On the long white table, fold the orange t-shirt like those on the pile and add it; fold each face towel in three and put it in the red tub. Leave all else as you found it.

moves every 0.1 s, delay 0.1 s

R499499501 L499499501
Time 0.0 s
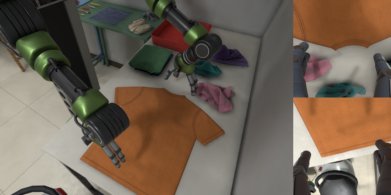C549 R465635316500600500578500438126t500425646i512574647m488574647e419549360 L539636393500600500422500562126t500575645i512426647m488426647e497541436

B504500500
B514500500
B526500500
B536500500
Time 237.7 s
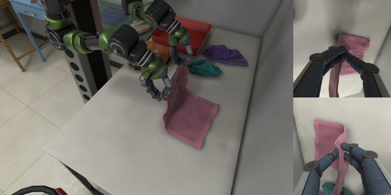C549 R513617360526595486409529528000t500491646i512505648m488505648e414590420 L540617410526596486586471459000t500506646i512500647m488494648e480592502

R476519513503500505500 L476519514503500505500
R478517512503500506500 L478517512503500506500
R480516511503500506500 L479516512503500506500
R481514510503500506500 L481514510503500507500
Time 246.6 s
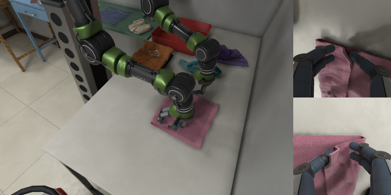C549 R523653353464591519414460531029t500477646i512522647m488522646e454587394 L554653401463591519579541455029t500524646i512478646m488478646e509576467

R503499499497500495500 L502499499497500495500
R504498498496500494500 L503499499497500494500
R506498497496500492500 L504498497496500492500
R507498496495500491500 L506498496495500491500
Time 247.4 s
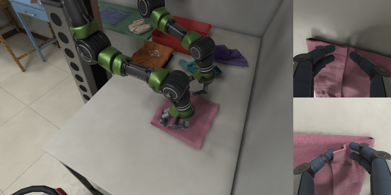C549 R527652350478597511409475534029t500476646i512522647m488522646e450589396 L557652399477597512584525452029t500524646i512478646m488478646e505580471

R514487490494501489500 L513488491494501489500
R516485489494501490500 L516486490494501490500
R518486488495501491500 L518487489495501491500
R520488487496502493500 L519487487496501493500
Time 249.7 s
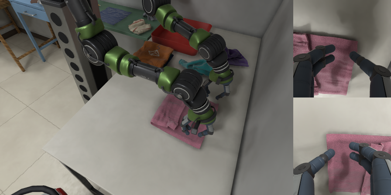C549 R547643336500600500408500540029t500476645i512522647m488522646e458586391 L576643384500600500586500448029t500524646i512478646m488478646e511573463

R507504499500501500500 L505503495500501499500
R511508497 L508507492
R512511496 L510511491
R511514496500501500500 L509514491
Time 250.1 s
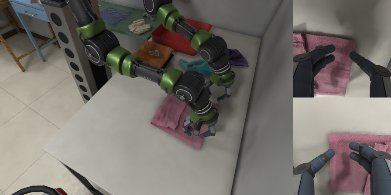C549 R549645336500600500409500541029t500476645i512522647m488522646e460585390 L578645382501600500585500448029t500524646i512478646m488478646e512571461

R509515497 L507515493
R506517498 L504516495
R503517499 L502517497
R502516500 L501516499
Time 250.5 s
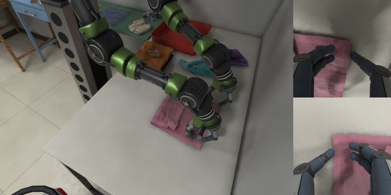C549 R552650334500600500409500542029t500476645i512522647m488522646e463583388 L580650379501600500585500447029t500524646i512478646m488478646e516565455

R500513501 L500513499
R500509501 L500508501
hold
hold
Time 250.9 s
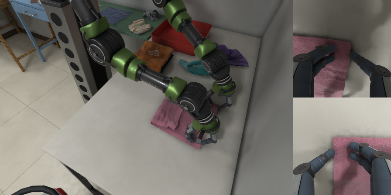C549 R553655334500600500409500542029t500476646i512522647m488522646e464583387 L581655379501600500585499447029t500524646i512478646m488478646e520559450

hold
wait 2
L498498502
L498497503
hold
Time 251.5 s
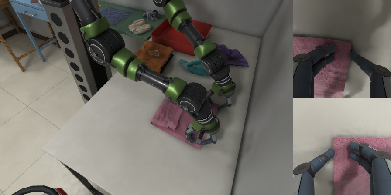C549 R553655334500600500409500542029t500476645i512522647m488522646e465583387 L581655379501600500585499447029t500524646i512478646m488478646e520558450

hold
hold
hold
hold
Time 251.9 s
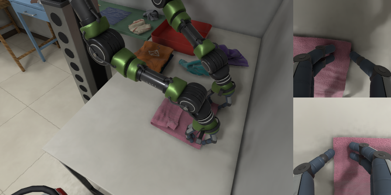C549 R553655334500600500409500542029t500476645i512522647m488522646e465583387 L581655379501600500585499447029t500524646i512478646m488478646e519560451

hold
R499500501 L499500502
R499501501 L499501502
R499502501 L499502502
R499503501 L499502502
R500502501 L499502502
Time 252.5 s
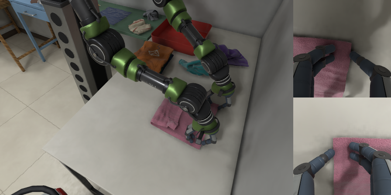C549 R553656334500600500409500542029t500476646i512522647m488522646e465583387 L581656379501600500585499447029t500524646i512478646m488478646e520559450

L498501502
L498501503
R499501501
R499502501 Li500500501
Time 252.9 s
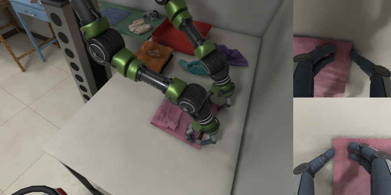C549 R553656334500600500409500542029t500477645i512522647m488522646e465582387 L581656379501600500585499447029t500524646i512478646m488478646e521556448

Ri500499500 L499501502
Rm500499501 Lm500500501
hold
R500502501m500500501 Lm500500501
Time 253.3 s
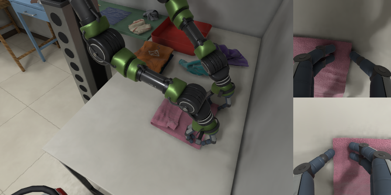C549 R552656334500600500409500542028t500477645i512522646m488522646e465582387 L581656379501600500585499447029t500524646i512478647m488478646e523553447

Li500499501
hold
hold
Ri500500501 Le497509506
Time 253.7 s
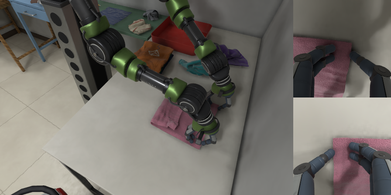C549 R553656334500600500409500542028t500477645i512522646m488522647e465582387 L581656379501600500585499447029t500524646i512478647m488478647e523552446

Rt500504500i500496500m500495500 L498501503t500495500i500505500m500505500
R498501502t500505500i500495500 L497501504i500506500
R497502503t500505500m500494500 L496501504t500495500m500506500
R495502503t500505500i500495500m500495500 L495501505t500495500i500506500m500505500
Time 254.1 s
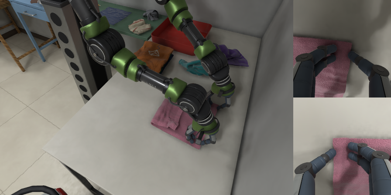C549 R552656334500600500409500542022t500480645i512519646m488519647e465582387 L581656379501600500585500447021t500520646i512482647m488481647e522556448

R495501503t500505500i500496500m500495500 L494501505t500495500i500505500m500505500
R494501503t500505500i500496500m500495500 L494501505t500495500i500505500m500505500
R494501503t500505500i500496500m500495500 L494501505t500494500i500505500m500505500
R494502504t500505500i500496501m500495500 L494501505t500495500i500505500m500504500
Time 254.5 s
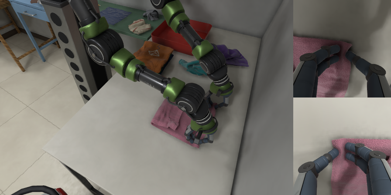C549 R551656335500600500409500542011t500485646i512514646m488513646e464583388 L579656380501600500585499447010t500515646i512488646m488488646e519561452

R495502503t500505500i500497501m500495500 L494501505t500495500i500505500m500504500
R496502503t500505500i500497501m500496500 Lt500494499i500504500m500504500
Rt500505500i500496500m500496500 L497502504t500494500i500504501m500504501
Rt500506499i500496500m500495500 L498502503t500494499i500505500m500504500
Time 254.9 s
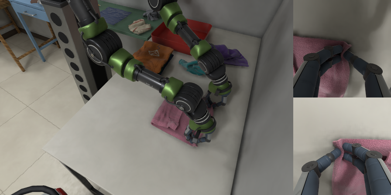C549 R550656335500600500409500542002t500490646i512509646m488508646e462584388 L578656380501600500585499447002t500510646i512492646m488492646e517564454

Rt500504499i500495500 Lt500499499i500505500m500505500
Rt500501499m500494500 Li500502499m500506499
Ri500495500m500499500 Lm500506499
R499502501t500502499i500494500 L499502502t500496498i500502499m500502499
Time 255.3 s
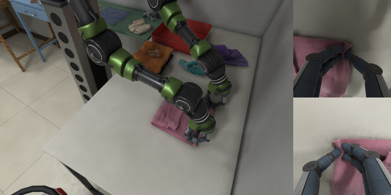C549 R550656335500600500409500542000t500489647i512506647m488506647e462584389 L578656381501600500585499447001t500512647i512494647m488494647e517564454

Ri500496500m500498499 Lt500492497i500505498m500504498
Rt500507497i500497498m500494498 Lt500488495i500508497m500507497
Rt500512495i500494496m500491496 Lt500485494i500510496m500509496
Rt500515493i500491495m500489495 Lt500486494
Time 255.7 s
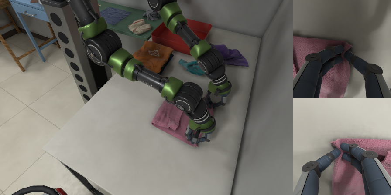C549 R550656335500600500409500542000t500489646i512505647m488506647e462584388 L578656381501600500585499447000t500511646i512495646m488495647e517564454

Rt500514494i500491496m500490496 L499501503
hold
hold
hold
R497499502500500499500 L498498503499500500500
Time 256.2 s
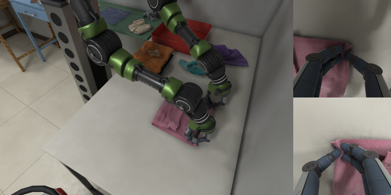C549 R550656335500600500409500542000t500490646i512505647m488505647e462584389 L578656381501600500585499447000t500511646i512495646m488495646e516565454

R496496503499500498500 L497495504499500499500
R494492504498500497500 L495491505498500498500
R493487505498500496500 L493487506498500496500
R491484507497500495500 L491484507497500495500
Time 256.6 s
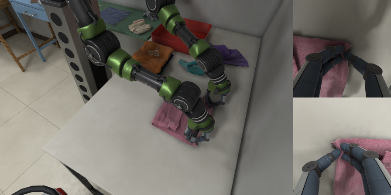C549 R549655336502600499409502542000t500490646i512505647m488505647e460585390 L577655381502600499585498447000t500510646i512495646m488495646e514568457

R489482508497500494500 L489482508497500495500
R487480509496500493500 L487480509497500494500
R486479510496500493500 L485479511497500493500
R483480511496500493500 L482480512496500492500
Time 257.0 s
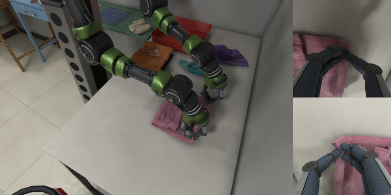C549 R546649338509599495410510541000t500490646i512505647m488505647e453588394 L574649383508600495585491448000t500510646i512495646m488495646e508576464

R481481512496500493500 L480481513496500492500
R479483513496500492500 L479483514496500492500
R479485514496500492500 L478485515496500492500
R478488514496500492500 L477488515495500492500
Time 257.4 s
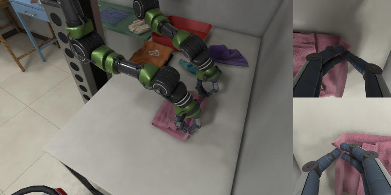C549 R540643341517598491411520541000t500490646i512505647m488505647e443591400 L568643387517598491583481448000t500510646i512495646m488495646e499583473

R478491514496500492500 L477491515496500492500
R477495515496500492500 L477495515496500493500
R477498515496500492500 L477498515496500493500
R477501515496500492500 L477501515496500492500
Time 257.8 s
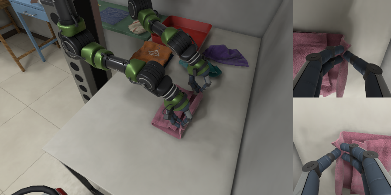C549 R533640346526596487413529540000t500490646i512505646m488505647e432592407 L561640391526596487581471449000t500510646i512495646m488495646e492588483

R478503514495500492500 L477503515496500492500
R478506514495500492500 L478506514496500492500
R479510513495500492500 L479510514495500492500
R481513512496500492500 L480512513495500492500
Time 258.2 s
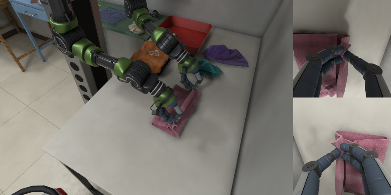C549 R526642350535592482416539538000t500490646i512505646m488505647e422592414 L554641396534592482578462451000t500510646i512495646m488496646e486590492

R482515511496500493500 L481515512496500492500
R484515510496500493500 L484515510496500493500
R487515509496500493500 L486516509497500493500
R490514507497500494500 L489514507497500494500
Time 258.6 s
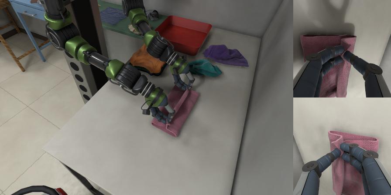C549 R521646353542588478420547536000t500490646i512504646m488505647e414590420 L548646399542588478575453453000t500510646i512495646m488496646e482592499

R491513506498500495500 L491513506497500495500
R493511504498500496500 L493511504497501496500
R494509504498500497500 L495509504498500497500
R496506502 L496506503
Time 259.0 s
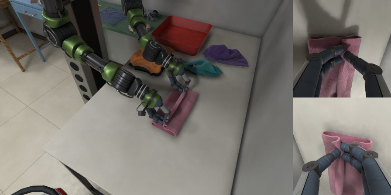C549 R518650355547585476422553534000t500490646i512504646m488505647e411589423 L545650401547585475572447454000t500510646i512495646m488496646e480592502

hold
R499500501500500499500
hold
hold
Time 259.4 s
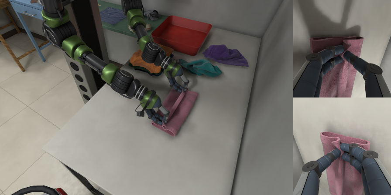C549 R518652355548584475423554534000t500490646i512504646m488505647e410589423 L545651401548584475571446455000t500510646i512495646m488496646e480592502

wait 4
L500500500
hold
L500500500
L500500500
hold
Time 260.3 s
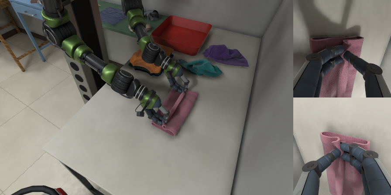C549 R518652355549584475423554534000t500490646i512504646m488505647e410589423 L545652401548584475571446455000t500510646i512495646m488496646e480592502

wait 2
R499499501500500501500t500511495i500494497m500493497 L499499501500500501500t500489495i500506497m500505497
R499499501501500502500t500501498i500504499m500503499 L498498501501500502500t500499497i500497499m500496499
R499499501501500503500t500491499i500514500m500514500 L498498501502500503500t500509499i500486500m500486500
R499499501502500504500t500487499i500517500m500517500 L498498502502500503500t500513500i500483501m500483501
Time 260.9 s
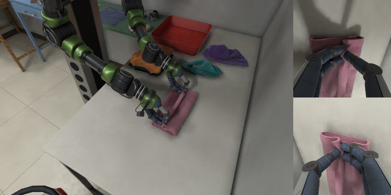C549 R518652355548584475423554534000t500490646i512505646m488505647e410589423 L545652401547585475572447455000t500510646i512495646m488495646e480592502

R499498501502500504500t500486500i500516501m500517500 L498499502502500503500t500513501i500483501m500484501
R498498501502500504500t500492500i500509500m500509500 L498499502502500503500t500507501i500491501m500491501
R498498501502500504500t500498500i500503500m500503500 L498499502502500504500i500497500m500497500
R498499501502501504500 L499498501502500504500
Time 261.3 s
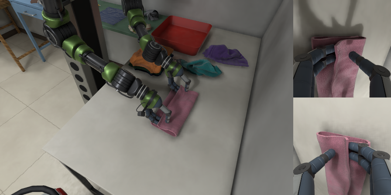C549 R517651355544587477421549535028t500477645i512522646m488522646e411589422 L544652401544587477574451454028t500523646i512478647m488478646e480592502

R498499501502501504500 L499498501502500504500
R498499501502500504500 L498498501
R499498501501500503500 L498498501501500502500
hold
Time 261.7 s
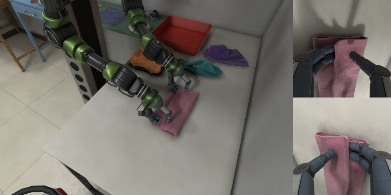C549 R517651355540589479419545537028t500477645i512522646m488522646e411590422 L544651401540589479576455453029t500523646i512478647m488478646e480592501

L499499501
hold
hold
R498500502502500503500 L499500502502500503500
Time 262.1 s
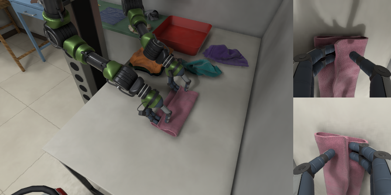C549 R517651355538590479418543537028t500477645i512522646m488522646e412590422 L544651401539590480576456452029t500523646i512478647m488478646e480592501

R497500503504500506500 L497500503504500507500
R494499504506500510500 L495499504506500511500
R492499505507500513500 L492499505507500514500
R489499506508500515500 L490499507508500516500
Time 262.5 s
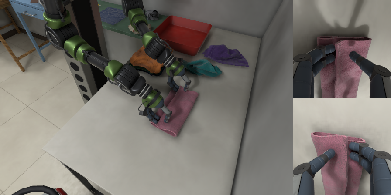C549 R516651356532593483415536539028t500477645i512522646m488522646e413590421 L543651402532593484579464451029t500523646i512478647m488478646e481592500

R487499508508500516500 L487499508508500516500
R484498509508500515500 L484498510508500515500
R483497510507500514500 L483497510507500513500
R484497510506500511500 L484497510506500511500
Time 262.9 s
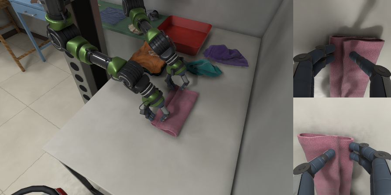C549 R511651359516598492410518541028t500477645i512522646m488522646e415591419 L538651405515599492584483448029t500523646i512478647m488478646e482592498

R486495509505500510500 L486495508505500510500
R490492508504500508500 L488492506504500508500
R492486506503499506500 L491487504504500507500
R495482505503499505500 L493482502503499505500
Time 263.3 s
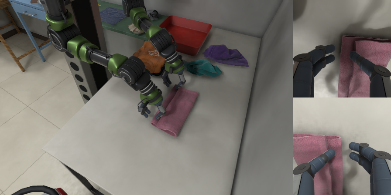C549 R507650361505600497409505542028t500477645i512522646m488522646e416591418 L533650407504600498585495448029t500523646i512478647m488478646e482592497

R496479505502499504500 L494479501502499504500
R498480504 L495480500
R499483503501499501500 L496483499501499501500
R499489502 L498489499
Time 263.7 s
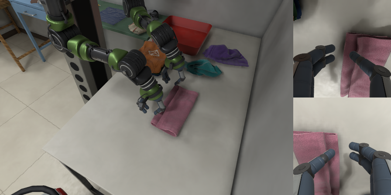C549 R505644363501600500409501541028t500477645i512522646m488522646e417591418 L532643407500600500586500448029t500523646i512478647m488478646e483591496

L499494500
hold
R500499501
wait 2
R502499501t500491500i500509500m500509500 L502499499t500508500i500492500m500492500
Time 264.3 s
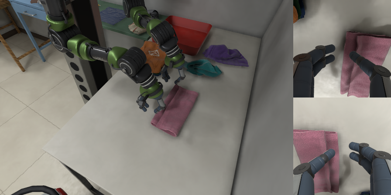C549 R506642363501600500408500540028t500477645i512522646m488522646e417591417 L531641407500600500586500449029t500523646i512478647m488478646e483591495

R506499500500499501500t500482500i500518500m500518500 L504499496t500516500i500484500m500483500
R510499500499498501500t500482500i500518500m500518500 L507499493t500518500i500482500m500482500
R513500499 L508500491499500501500
R516500499500498500500i500506500 L510501489
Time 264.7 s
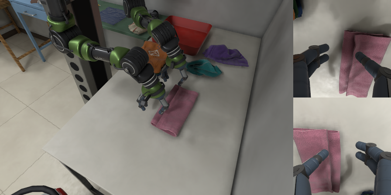C549 R508642363500600500408500539059t500461645i512537646m488537647e418591416 L533641406500600500586500449058t500538646i512463647m488463647e484591494

R518500498500498500500 L511501488
R519500499500497500500 L512501487
R519501499 L512501488
R519502499500497500500 L512502487
